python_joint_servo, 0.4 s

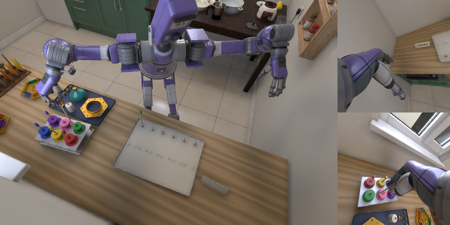R joints 142 102 -71 121 69 -109 60, 347 -510 288, 0 1 -100, 59 -81 0, 4, tips 15 35 125, 24 56 126, 7 52 126, -10 40 63. L joints 129 89 -48 105 92 -99 16, 413 440 354, 0 0 -100, -100 0 0, 96, tips 15 12 123, 21 -106 124, 4 -106 125, -13 -107 122. Torso joints 314. Base. Camera 904 -128 944, -55 13 -83, 15 99 5
right.servo_j([2.484, 1.778, -1.237, 2.107, 1.211, -1.911, 1.048])
right.gripper.move(0.004)
right.move_thumb(0.015, 0.035, 0.125)
right.move_index(0.024, 0.056, 0.126)
right.move_middle(0.007, 0.052, 0.126)
right.move_ring(-0.010, 0.040, 0.063)
left.servo_j([2.243, 1.551, -0.844, 1.826, 1.603, -1.730, 0.274])
left.gripper.move(0.096)
left.move_thumb(0.015, 0.012, 0.123)
left.move_index(0.021, -0.106, 0.124)
left.move_middle(0.004, -0.106, 0.125)
left.move_ring(-0.013, -0.107, 0.122)
torso.move(0.314)
base.move(0.000, 0.000, 0.000)

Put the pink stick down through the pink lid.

right.servo_j([2.451, 1.766, -1.230, 2.044, 1.138, -1.954, 1.114])
right.gripper.move(0.000)
right.move_thumb(0.015, 0.039, 0.124)
right.move_index(0.023, 0.054, 0.125)
right.move_middle(0.006, 0.051, 0.125)
